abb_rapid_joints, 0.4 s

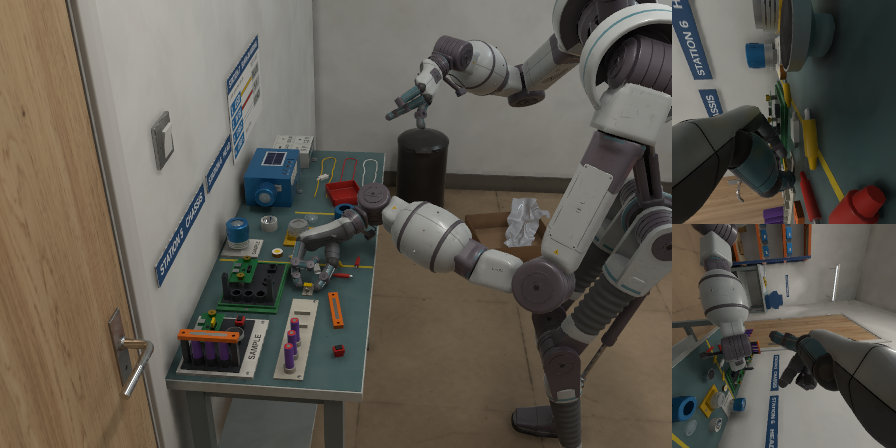R joints 30 47 -21 141 -124 44 129, 548 -74 1103, 80 26 -55, -10 95 29, 0, tips 81 107 104, 24 70 156, 8 55 93. L joints 33 17 -31 97 -43 -79 10, 720 282 820, 12 84 -53, -99 7 -11, 13, tips 21 -35 153, 23 -81 155, 9 -54 93. Torso joints 518. Base. Camera 504 1614 1807, 10 -85 -52, -99 -11 -1
T_ROB_R: MoveAbsJ [30.4,47.3,-21.0,141.1,-124.5,44.2,128.6], vmax, fine, tool0;
T_ROB_R: g_MoveTo 0.0;
T_ROB_R: Set_thumb [81.3,107.5,103.5];
T_ROB_R: Set_index [24.1,70.2,156.4];
T_ROB_R: Set_middle [8.4,54.6,93.0];
T_ROB_L: MoveAbsJ [33.2,17.4,-30.9,96.6,-43.0,-79.5,9.5], vmax, fine, tool0;
T_ROB_L: g_MoveTo 12.8;
T_ROB_L: Set_thumb [21.4,-34.7,153.3];
T_ROB_L: Set_index [23.4,-81.4,154.6];
T_ROB_L: Set_middle [8.7,-54.3,93.0];
Set_torso [517.5];
Set_base [0.0,0.0,0.0];

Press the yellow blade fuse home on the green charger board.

T_ROB_R: MoveAbsJ [30.5,47.3,-21.0,141.1,-124.5,44.2,128.7], vmax, fine, tool0;
T_ROB_R: Set_thumb [35.3,52.4,96.5];
T_ROB_R: Set_index [23.1,71.3,155.4];
T_ROB_R: Set_middle [8.4,54.5,93.0];
T_ROB_L: MoveAbsJ [33.4,17.7,-31.2,96.7,-42.7,-79.7,9.7], vmax, fine, tool0;
T_ROB_L: g_MoveTo 3.9;
T_ROB_L: Set_thumb [21.4,-41.8,153.3];
T_ROB_L: Set_index [23.5,-77.4,154.6];
T_ROB_L: Set_middle [8.7,-54.4,93.0];
